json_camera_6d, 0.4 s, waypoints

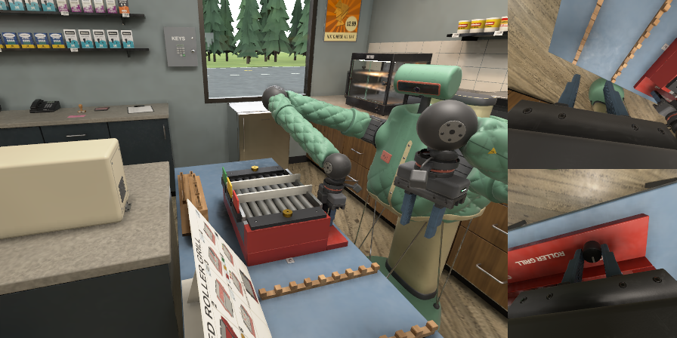R 261 182 994, -7 92 39, 25 39 -89, 31. L 336 115 568, 0 92 40, -50 -35 79, 42. Base. Camera 613, 0 -92 -40
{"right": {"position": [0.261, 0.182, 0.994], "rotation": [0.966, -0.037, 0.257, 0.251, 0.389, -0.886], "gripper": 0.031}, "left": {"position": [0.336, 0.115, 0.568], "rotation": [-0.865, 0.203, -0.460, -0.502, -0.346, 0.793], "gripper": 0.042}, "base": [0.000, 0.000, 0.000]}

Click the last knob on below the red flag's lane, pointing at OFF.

{"right": {"position": [0.262, 0.185, 0.995], "rotation": [0.966, -0.036, 0.257, 0.251, 0.389, -0.886], "gripper": 0.000}, "left": {"position": [0.337, 0.115, 0.568], "rotation": [-0.865, 0.203, -0.460, -0.502, -0.346, 0.792], "gripper": 0.042}, "base": [0.000, 0.000, 0.000]}
